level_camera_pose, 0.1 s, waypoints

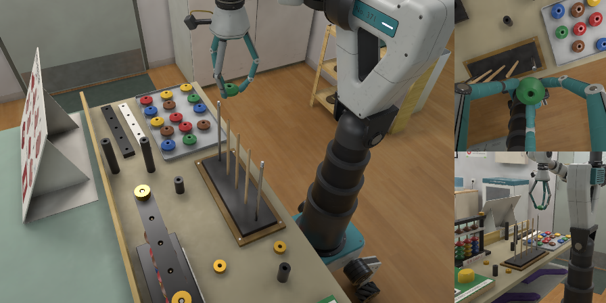R 5 479 687, 0 100 0, 40 0 92, 39, tips 0 -25 199, 22 13 199, -23 14 199. Base. Camera 765, 0 71 70, 100 0 0
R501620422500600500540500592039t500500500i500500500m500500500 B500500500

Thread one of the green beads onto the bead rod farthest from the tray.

R508623400500600501523500597024t500513497i483489494m517490495 B501500500
